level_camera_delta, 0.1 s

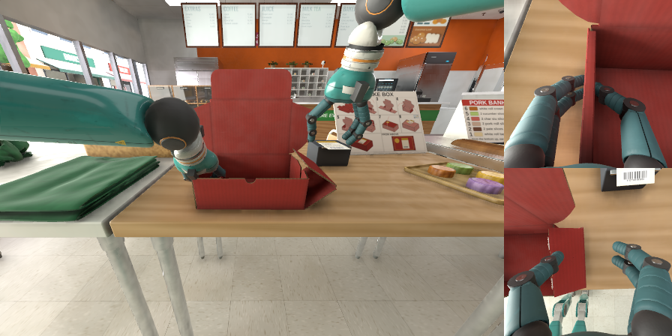R 190 82 406, -1 93 37, 100 1 0, 72, tips 0 -45 146, 12 44 147, -12 44 147. L -122 197 415, -4 70 71, 100 5 1, 4, tips 0 13 145, 12 -9 146, -12 -8 147. Base. Head 0 22. Camera 227, 0 38 93, 100 0 0

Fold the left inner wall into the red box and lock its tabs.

R500505502503501517501t500501500i500500500m500500500 L500504499501500501496t500489495i500509496m500510496 B500500500 E500501
